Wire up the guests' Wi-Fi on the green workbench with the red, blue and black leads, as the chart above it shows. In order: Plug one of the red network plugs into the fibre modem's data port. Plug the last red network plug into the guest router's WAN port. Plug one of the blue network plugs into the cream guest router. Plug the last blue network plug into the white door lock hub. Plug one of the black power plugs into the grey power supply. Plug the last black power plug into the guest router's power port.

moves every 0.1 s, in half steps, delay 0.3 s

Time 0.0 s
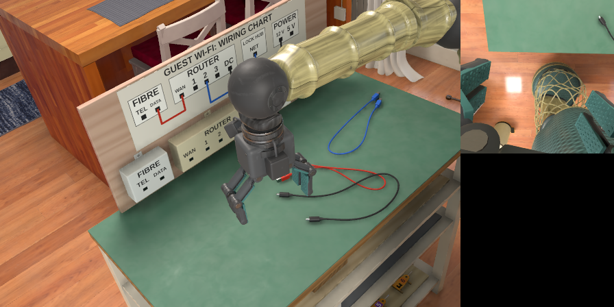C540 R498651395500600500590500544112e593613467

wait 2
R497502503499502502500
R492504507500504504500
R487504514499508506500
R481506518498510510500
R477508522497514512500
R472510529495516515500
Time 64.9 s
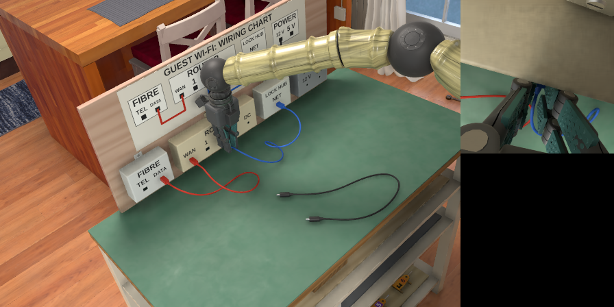C540 R467718520498600503575500566013e579636480

hold
hold
hold
R497500501501500503500
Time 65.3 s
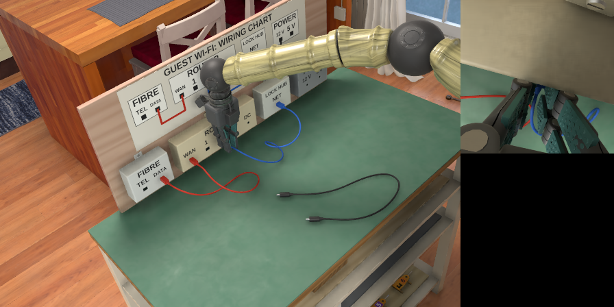C540 R467718520498600503575499566013e579635480

hold
hold
R500500500500500500500
hold
hold
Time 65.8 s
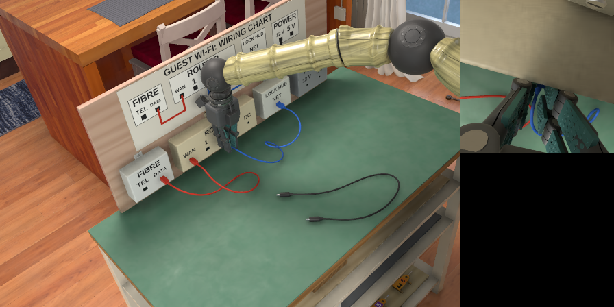C540 R467718520497600503575500566013e579634480

hold
R500500500500500500519
hold
R497498501502500501500
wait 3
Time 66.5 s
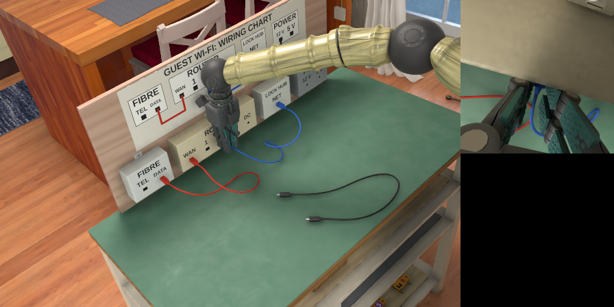C540 R467718520497600503575500566027e579634480

R503488497
R508474493
R517454481500496500500
R531448466500488500500
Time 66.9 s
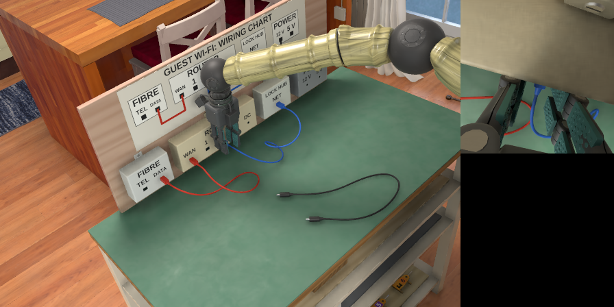C540 R466718520497600504575500566032e579634480

R553464449500476500500e567436528
R572492436498464499500e582446537
R581512431498456499500e584456538
R582520429498454499500e579464533
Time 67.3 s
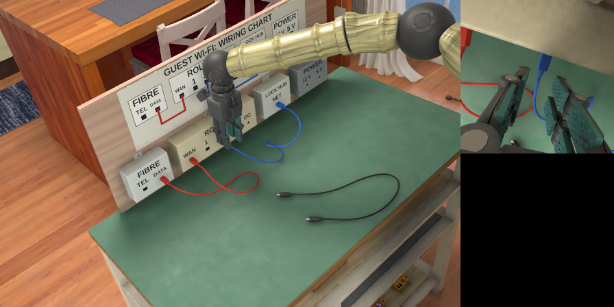C540 R470709516497600504572499569032e585624481

R582524429498454499500e575472529
R583524432498454499500e569480527
R580532435498456499500e561490525
R571540440498460499500e549500522
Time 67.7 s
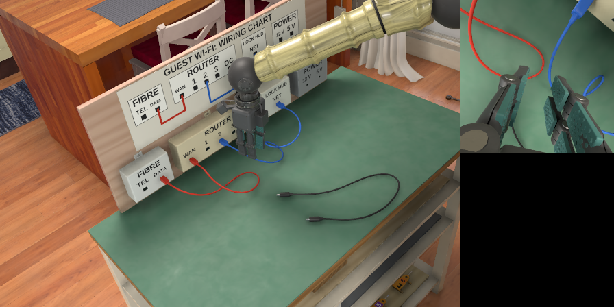C540 R487711501495600504548499588032e603613489

R554556454498468499500e531514518
R535564470498476499500e512526516
R518554484499486497500e500526511
R506536496
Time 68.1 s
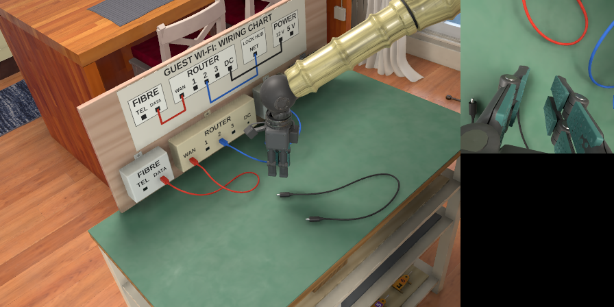C540 R504717487494600502517499599032e616610494

R501518498500498500500
R500504500
hold
hold
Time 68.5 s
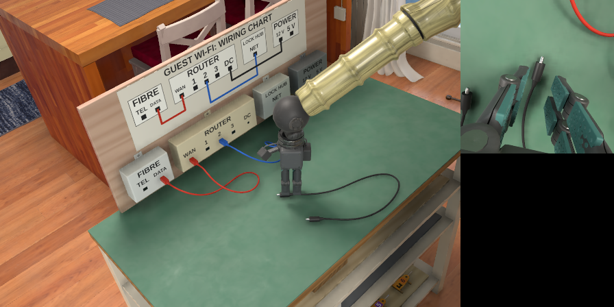C540 R509729483495600501505499600032e617615496

R502504496498500499489
R502508495
R502516496
R501524498
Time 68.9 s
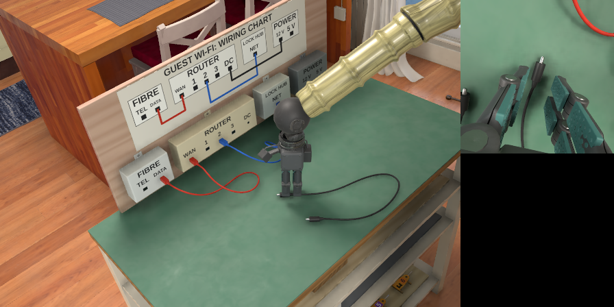C540 R509730483494600501505499600032e617615496

R499522497
R498514499
R500506500
hold
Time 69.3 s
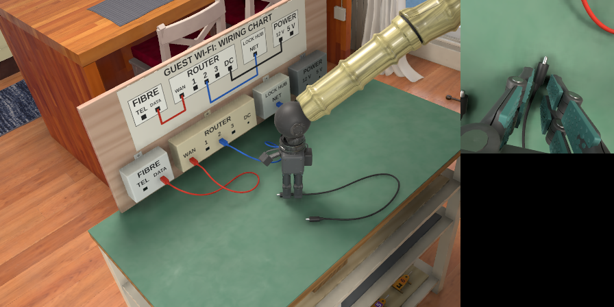C540 R509733482494600500505500600021e616617497

R501502498500500500479
hold
hold
hold
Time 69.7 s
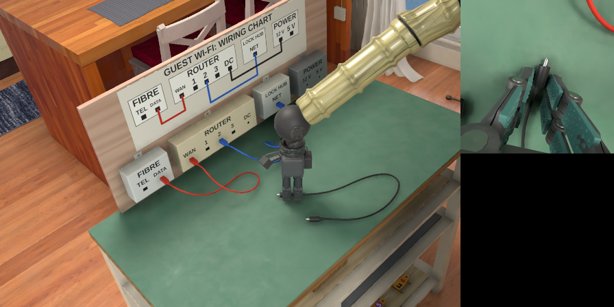C540 R509735482494600500505500600021e616617496

hold
hold
R500486500500502500500e505498502
R501466503e512484499
R504438511500506500500e521470496
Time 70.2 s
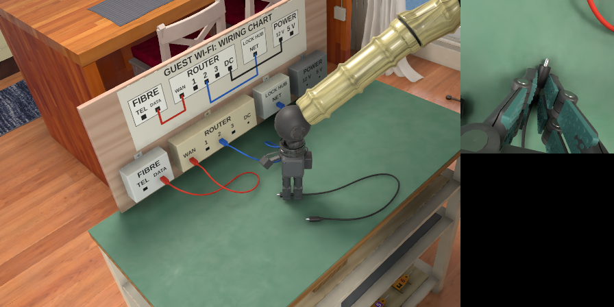C540 R509735482494600500505500600012e616617496

R510420522501510498500e532462497
R524424550499516497500
R536442575498522499500
R544456592500524500500e560484512
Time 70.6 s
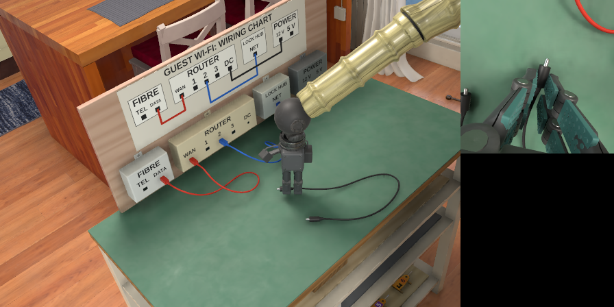C540 R509728483494600501507500600012e618614496

R549466596500524500500e558494513
R550472599500526500500e554494511
R548474598501526498500e547496508
R546480597501524498500e541500507
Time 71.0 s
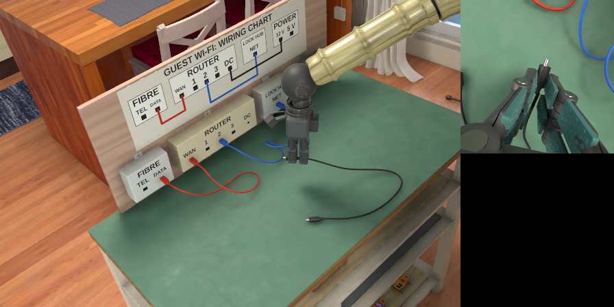C540 R517714498495600501522500598012e630608497

R547486596501524498500e538504508
R547490596503524499500e533506508
R546494593503524499500e529510509
R544496592502522501500e525512509
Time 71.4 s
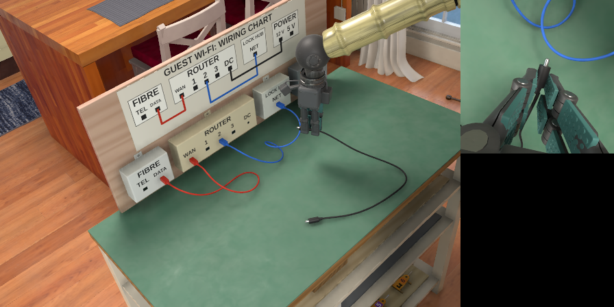C540 R528708520495600501540501591012e641607500

R541500589502522501500e520514509
R542502587500522500500e517518510
R542506587501522498500e511520509
R533510583503520499500e500522509
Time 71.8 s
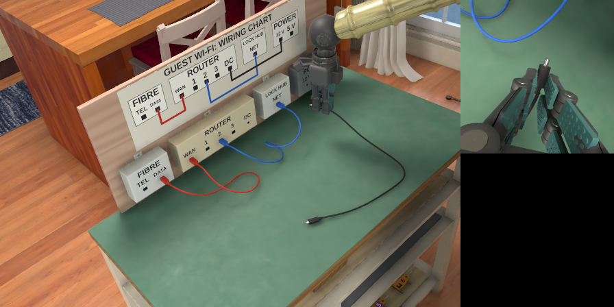C540 R538707541496600502556500583012e648610502

R522516578503516499500e492526507
R506522566502512501500e481532509
R492528553502510501500e470534508
R482528540e463530505
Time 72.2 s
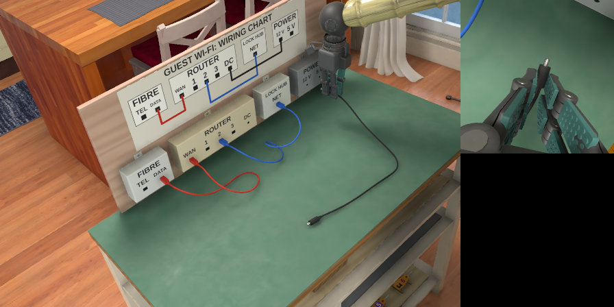C540 R547708560497600503569500572012e650615504

R476526529503504499500e463530503
R478520521
R482516516
R491508509
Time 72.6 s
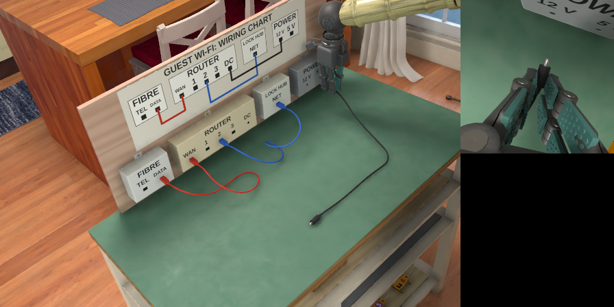C540 R547713573497600503574500567012e644622506

hold
hold
hold
R498500499
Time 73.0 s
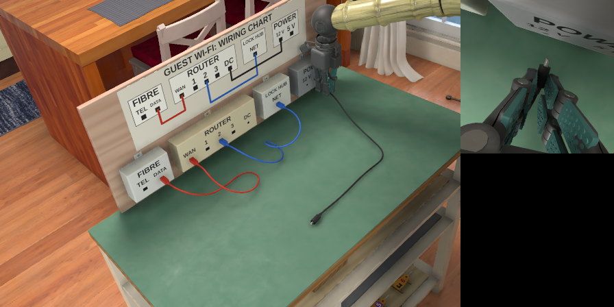C540 R543717577497600504575499566012e639627506

hold
R498500499
hold
R498500499
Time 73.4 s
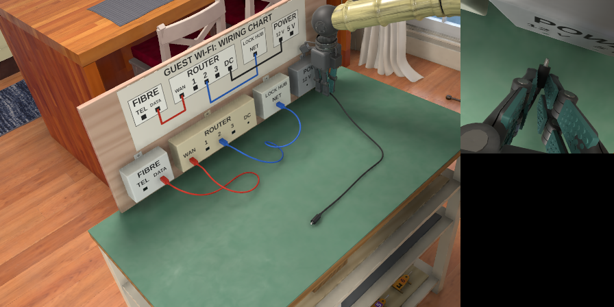C540 R543717577497600504575499566012e639627506

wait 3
R497498501
R493498501499500502500
R490500502
R489500504
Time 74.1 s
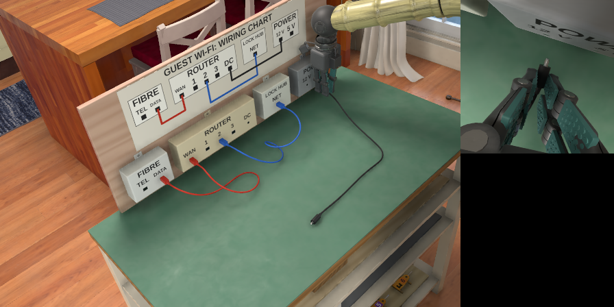C540 R543717577497600504575499566012e638627506

R489500504
R489500504
R489500504
R489500504
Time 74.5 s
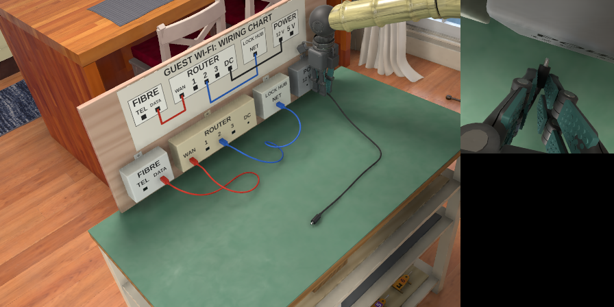C540 R541717578496600504575500566012e637628506

R489500504
R491500505
R492500507
R492500507
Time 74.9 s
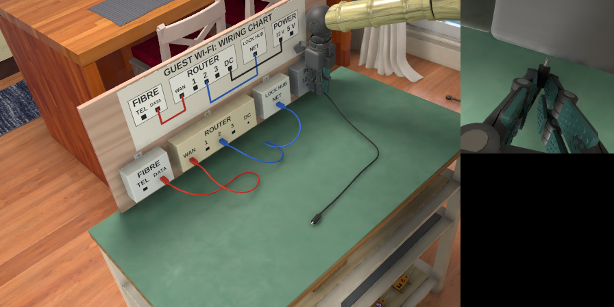C540 R539718579496600504575500566012e634629506

R492498507
R491498509
R489498510
R487500514
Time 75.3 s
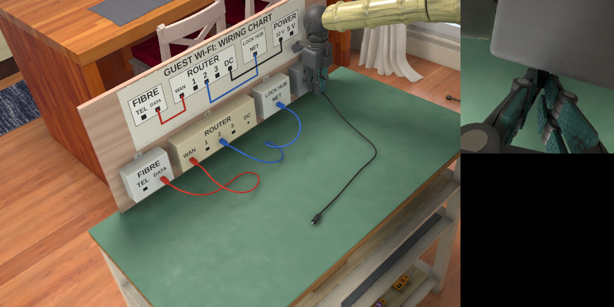C540 R537718580497600503575500566012e631631506

R486500516
R486500518
R482502520
R482502520
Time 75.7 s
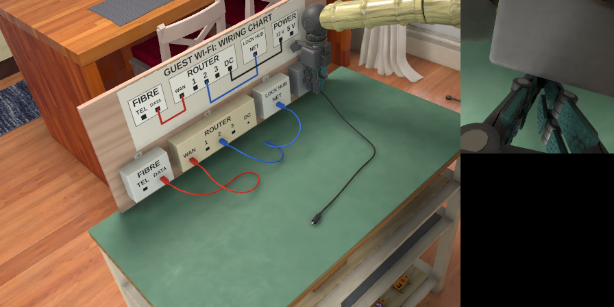C540 R536717581497600502575500566012e628632505

R499502502500500500500
R501500498504500502500
hold
hold
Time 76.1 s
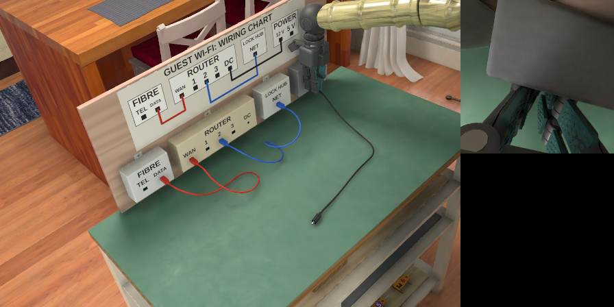C540 R535718582498600502575500566012e625634505

R498498499499500502500
R500498500
hold
R501498498502502501500
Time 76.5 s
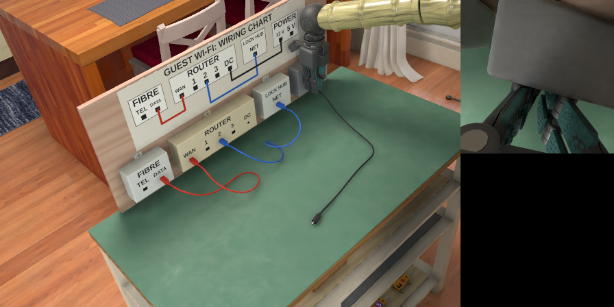C540 R535718582497600503575500566012e627633505

hold
R501498498502500501500
hold
hold
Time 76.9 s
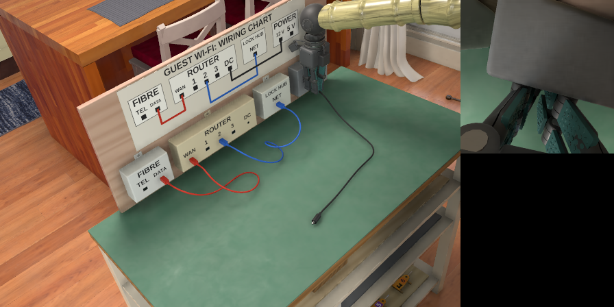C540 R535718582497600503575500566012e627633505

R499498497500500500520
R499496497
hold
hold
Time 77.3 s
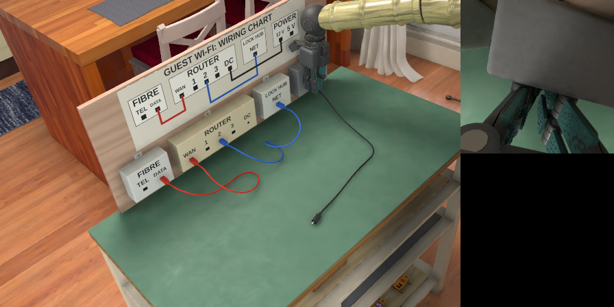C540 R535718582497600503575500566012e628632505

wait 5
R502498501
hold
hold
R501500498
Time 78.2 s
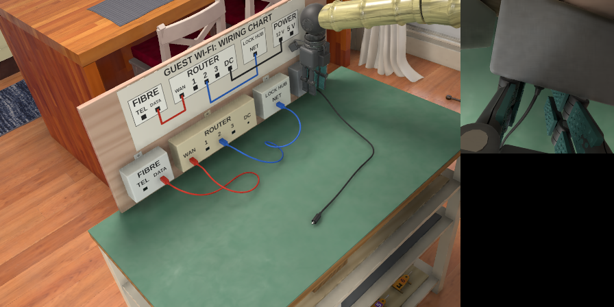C540 R535717582497600503575500566032e628632505

hold
R501496498
R502484496
R506468492500498500500
R519452471500488500500
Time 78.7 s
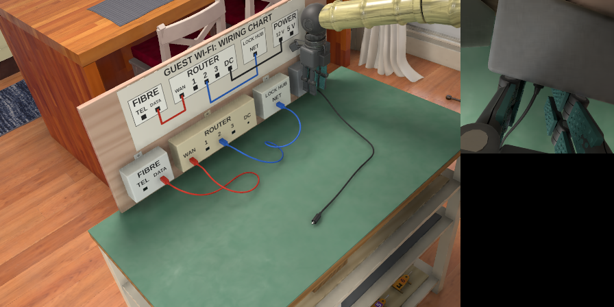C540 R536717582497600503575500566032e628632505

R530448448500476500500e566442499
R522464418501464498500e567446497
R502490392499452497500e553458495
R488506381499448497500e535468496
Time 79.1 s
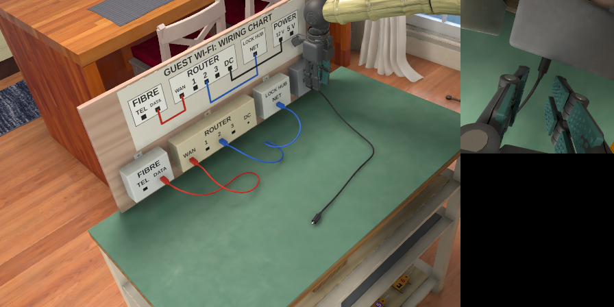C540 R539710577496600504571500571032e632626505

R482510378499448497500e524474495
R480510377499448497500e513480495
R482512378499448497500e507484494
R481512380499450497500e502486495
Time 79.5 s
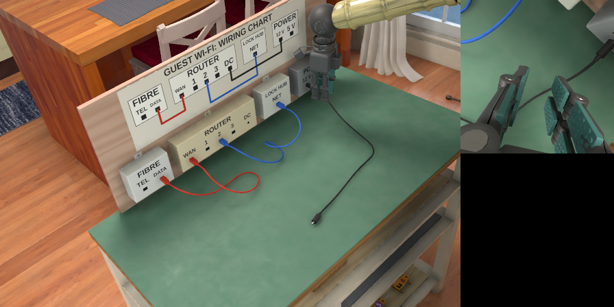C540 R539708554497600503542498591032e644616504

R480512377499448497500e495490496
R479512376499448497500e489492495
R480512379497450497500e483494494
R480512379496450498500e478494495
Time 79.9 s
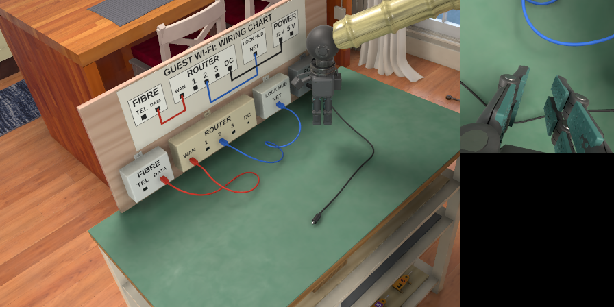C540 R535710528498600503505497600032e647611502

R480512379498448499500e476494494
R481510380499448497500e470498493
R481510380499450497500e464502493
R482516383498450499500e459504493
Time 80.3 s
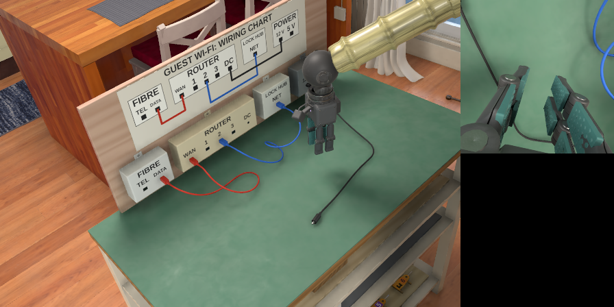C540 R530713501498600502466498594032e643609501

R484524390498452499500e455508493
R486544408498458499500e452522498
R488560433498466499500e455534502
R493556466498478499500
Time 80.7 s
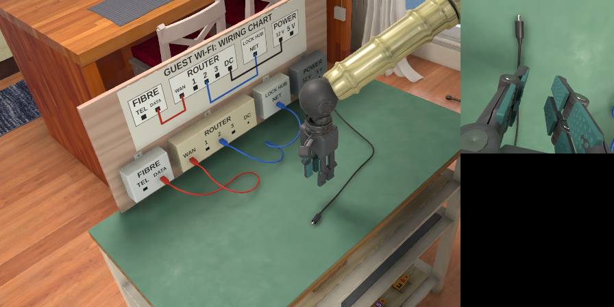C540 R526716475499600501433498574032e635608499

R499540488498490499500
R501518498
hold
hold
